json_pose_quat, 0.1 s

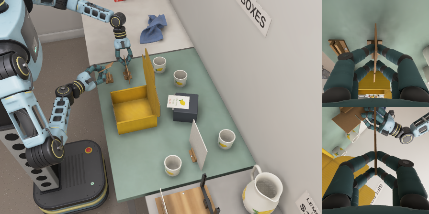R 338 25 199, 73 67 -15, -36 56 74, 0, tips 19 -5 130, 19 7 130, -19 6 130, -19 -6 130. L 464 207 65, 1 -37 -93, 100 2 0, 0, tips 19 6 129, 19 -6 131, -19 -7 131, -19 6 131. Base. Camera 365 -962 1107, 15 61 -78, 97 -25 0
{"right": {"position": [0.338, 0.025, 0.199], "rotation": [0.458, 0.041, 0.757, 0.465], "gripper": 0.000, "thumb": [0.019, -0.005, 0.130], "index": [0.019, 0.007, 0.130], "middle": [-0.019, 0.006, 0.130], "ring": [-0.019, -0.006, 0.130]}, "left": {"position": [0.464, 0.207, 0.065], "rotation": [0.138, 0.688, 0.701, -0.132], "gripper": 0.000, "thumb": [0.019, 0.006, 0.129], "index": [0.019, -0.006, 0.131], "middle": [-0.019, -0.007, 0.131], "ring": [-0.019, 0.006, 0.131]}, "base": [0.000, 0.000, 0.000]}

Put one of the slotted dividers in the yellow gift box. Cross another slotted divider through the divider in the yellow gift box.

{"right": {"position": [0.348, 0.006, 0.228], "rotation": [0.581, -0.124, 0.669, 0.447], "thumb": [0.019, 0.014, 0.118], "index": [0.019, -0.024, 0.109], "middle": [-0.019, -0.024, 0.109], "ring": [-0.019, 0.024, 0.109]}, "left": {"position": [0.457, 0.201, 0.100], "rotation": [0.137, 0.673, 0.713, -0.142], "thumb": [0.019, -0.013, 0.118], "index": [0.019, 0.026, 0.109], "middle": [-0.019, 0.026, 0.108], "ring": [-0.019, -0.028, 0.107]}}
